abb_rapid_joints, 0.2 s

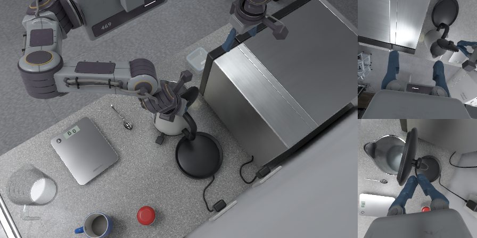R joints 117 24 72 92 58 -32 43, 419 -49 293, 0 40 -91, 83 51 23, 0. L joints 155 0 34 74 71 -76 -39, 399 146 459, 0 0 -100, 0 -100 0, 72. Torso joints 655. Base. Camera 668 -270 1077, -27 24 -93, 58 81 4
T_ROB_R: MoveAbsJ [117.0,24.3,72.4,91.6,57.9,-32.1,43.1], vmax, fine, tool0;
T_ROB_R: g_MoveTo 0.0;
T_ROB_L: MoveAbsJ [155.2,0.2,34.0,73.9,71.2,-75.5,-39.2], vmax, fine, tool0;
T_ROB_L: g_MoveTo 72.0;
Set_torso [655.2];
Set_base [0.0,0.0,0.0];

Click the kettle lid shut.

T_ROB_R: MoveAbsJ [112.5,32.9,77.1,105.8,55.0,-24.3,57.7], vmax, fine, tool0;
T_ROB_R: g_MoveTo 0.3;
Set_base [-0.1,0.0,0.0];
